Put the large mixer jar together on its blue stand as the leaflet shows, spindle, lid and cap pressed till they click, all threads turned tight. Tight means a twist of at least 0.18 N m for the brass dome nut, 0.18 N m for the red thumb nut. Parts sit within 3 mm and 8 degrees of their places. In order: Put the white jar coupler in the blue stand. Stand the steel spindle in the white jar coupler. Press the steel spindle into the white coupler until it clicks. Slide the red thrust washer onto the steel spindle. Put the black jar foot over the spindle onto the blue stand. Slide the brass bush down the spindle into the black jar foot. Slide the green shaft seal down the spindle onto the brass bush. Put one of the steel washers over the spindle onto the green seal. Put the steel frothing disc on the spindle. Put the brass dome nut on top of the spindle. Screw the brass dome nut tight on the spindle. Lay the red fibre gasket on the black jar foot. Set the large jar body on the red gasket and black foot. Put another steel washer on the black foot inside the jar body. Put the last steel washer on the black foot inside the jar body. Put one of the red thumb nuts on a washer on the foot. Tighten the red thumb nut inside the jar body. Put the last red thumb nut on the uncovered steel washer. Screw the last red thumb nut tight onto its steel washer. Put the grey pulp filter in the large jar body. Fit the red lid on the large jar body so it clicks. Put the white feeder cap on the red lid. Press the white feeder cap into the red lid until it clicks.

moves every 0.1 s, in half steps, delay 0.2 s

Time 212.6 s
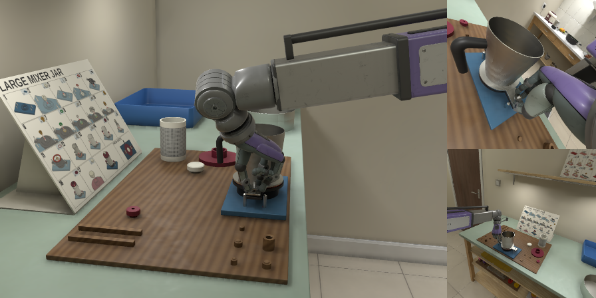C517 R519579457494599513590500544014t515532622i524563623m506561623r492531573l483531566e523525432

R500466486500480500500i500502500
R499442476499468501500t500495500i500505500m500505500
R497424472497460500500t500499500i500501500m500502500r499501502l500500502
R497414475497458497500t500497500i500503500m500504500r499501503
R497410483496458496500t500495500i500504500m500506500l500501502
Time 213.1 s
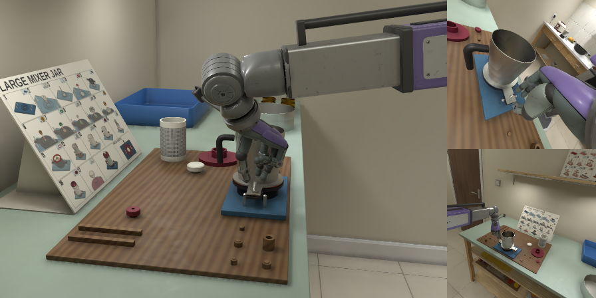C517 R518572453492599511582500557019t515530622i524565623m506564623r492530574l483531566e526519427

R501408501493466493500t500492500i500508500m500509500r500500502l500501502
R503414520491476489500t500492500i500508500m500509500r500500501l500501502
R503438528491484489500l500501502
R503464528493490490500
R501484518l500500502
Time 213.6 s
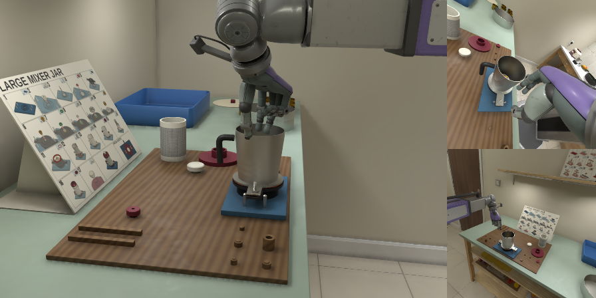C517 R518547451496600502558500582039t515521622i524574623m506575623r491531578l482532569e532499424

hold
hold
hold
B500499501
B499493506
B498482515
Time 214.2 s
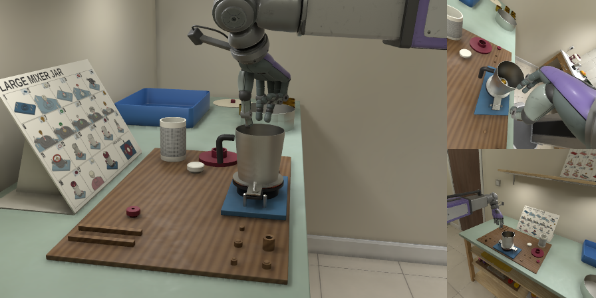C517 R518544454500600500555500583042t515519622i524576623m506577623r491531578l482532571e531495427

B498469526
B498457536
B497448544
B497442549
B497439553
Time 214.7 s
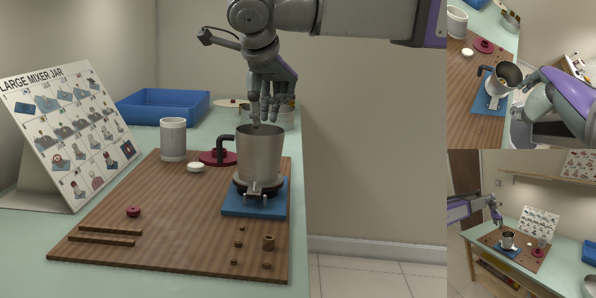C517 R522544454500600500547500588042t515519622i524576623m506577623r491531578l482532571e536495429

B497438553
B497441551
B498446546
B498455539
B498465531
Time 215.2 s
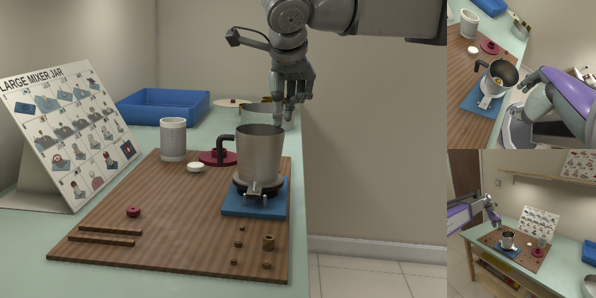C517 R530544455500600500529500596042t515519622i524576623m506577623r491531578l482532571e549495433

B498477520
B499490509
hold
hold
hold
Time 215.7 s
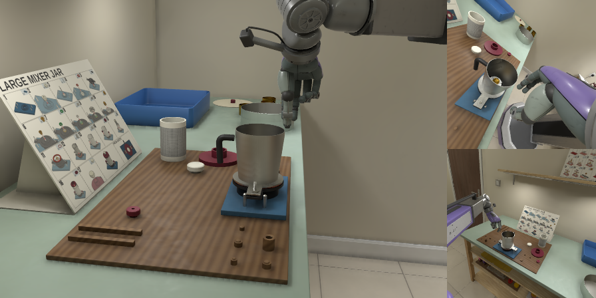C517 R533544456500600500521500598042t515519622i524576623m506577623r491531578l482532571e555495436

hold
R502500523501492502500m500499500
R499504547501484502500
R497508578500472504500
R497510602499464507500
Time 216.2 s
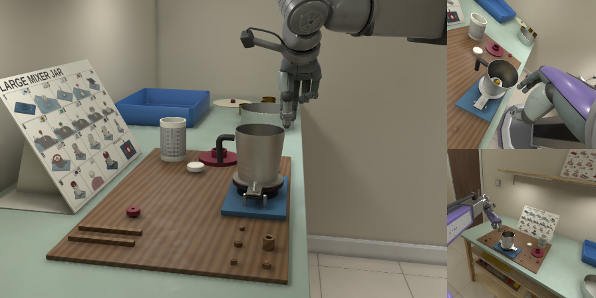C517 R533545459499600500517500598042t515519622i524576623m506576623r491531578l482532571e556495437

R498512615500460509500
R495512618500458509500
R494512621500456509500
R495512622500456509500
R496512620500456509500
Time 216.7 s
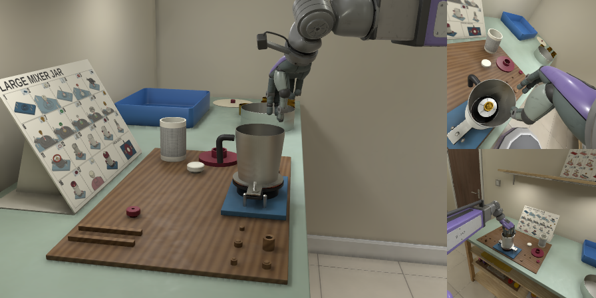C517 R531548487494600498482501598041t515519622i524576623m506576623r491531578l482532571e566498460

R494514621498456510500
R494516621498456510500
R494518621498458510500
R495528616497460508500
R494542614496460506500
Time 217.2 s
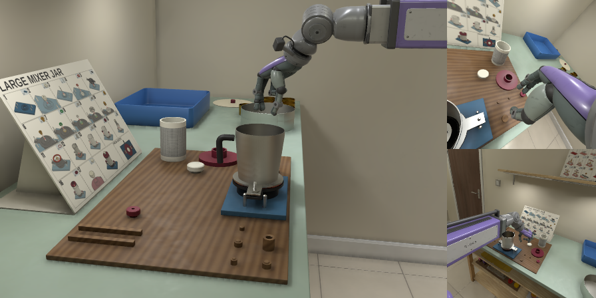C517 R529552515490599492447501585041t515519622i524576623m506576623r491531578l482532571e577502493

R494560601496464506500
R497578587496470506500
R498592564498478505500
R499596542499486503500
R498580521
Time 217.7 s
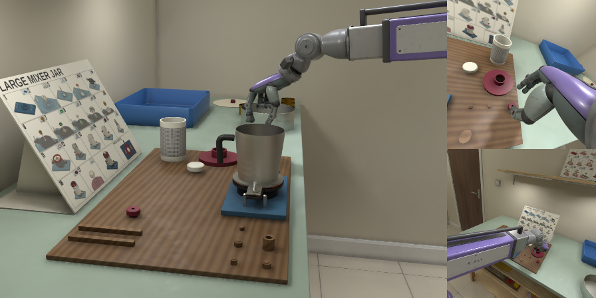C517 R527569545489598484420501560041t515519622i524576623m506576623r491531578l482532571e579514525

R500554509500498500500
R501526502
R502508499
hold
hold
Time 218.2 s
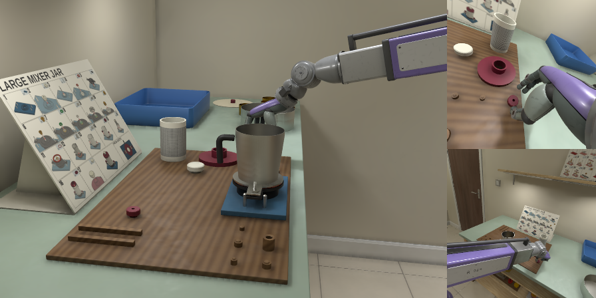C517 R527585549489598482417501556041t515519622i524576623m506576623r491531578l482532571e578529532

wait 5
R499498498
hold
hold
hold
R501510497
R500522496t500502500i499497500m500498500
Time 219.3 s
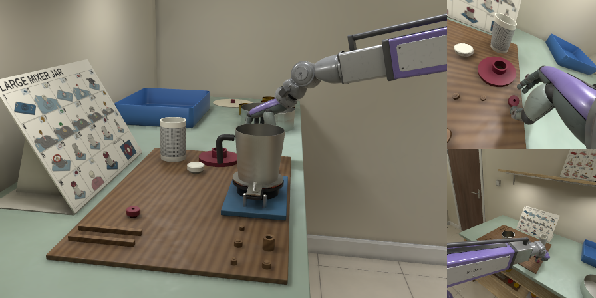C517 R527585549489598483417501556041t515519622i524576623m506576623r491531578l482532571e578530532

R498528496t500505500i499494500m500494500
R499526498t500505500i500494500
R502514499t500505500i500494500m500494500
Rt500505500i500494500m500494500
Rt500505500i500494500m500494500
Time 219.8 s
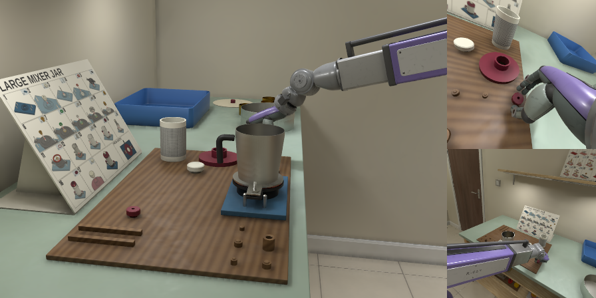C517 R526590548489598483417501556033t515523622i523571623m506571623r491531578l482532571e578534532

Rt500505500i500493500m500494500
R500500500t500500499i500498500m500494500
Rt500505498i500497499m500498499l501500500
Rt501512496i499495499m500497498r500499497l501500498
Rt501518495i499493499m500494497r500499496l502499496
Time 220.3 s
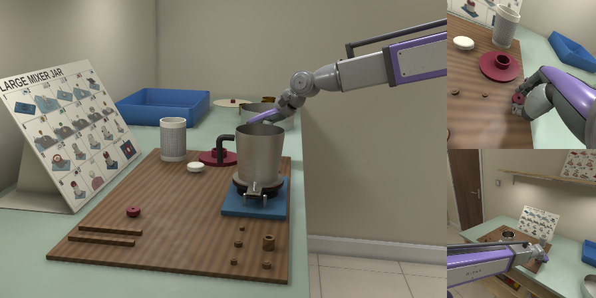C517 R526590548489598483417500556023t515526623i524564623m506564624r491531578l482532571e578535532

Ri499492498r500499496
Ri499491498m499493497r500499496l502499496
R501496497500498500500m499492497r500499496l502499496
R501482487500492500500r500499496l501499496
R500466471501482502500t502515495r500499496l501499496
